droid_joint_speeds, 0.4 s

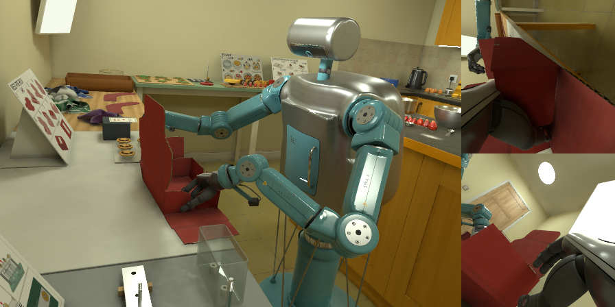R joints 55 33 -14 62 126 -81 -86, 607 -217 114, 24 79 -56, 4 57 82, 48, tips 15 16 124, 21 78 125, 4 78 125. L joints 40 32 -38 119 34 -58 -50, 566 101 18, 75 6 -66, -9 100 0, 0, tips 14 -35 125, 21 -47 124, 5 -49 123. Torso joints 189. Base. Camera 784 923 458, -36 -88 -31, -93 35 10

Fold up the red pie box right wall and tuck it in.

[-0.03, -0.02, -0.06, -0.17, 0.04, -0.04, -0.20, 0.50, 0.000, 0.000, 0.000, 0.000, 0.000, 0.000, 0.000, 0.000, 0.000, 0.00, 0.00, 0.00, 0.01, 0.00, -0.01, 0.00, 1.00, 0.000, 0.000, 0.000, 0.000, 0.000, 0.000, 0.000, 0.000, 0.000, -0.002, 0.000, 0.000, 0.000]
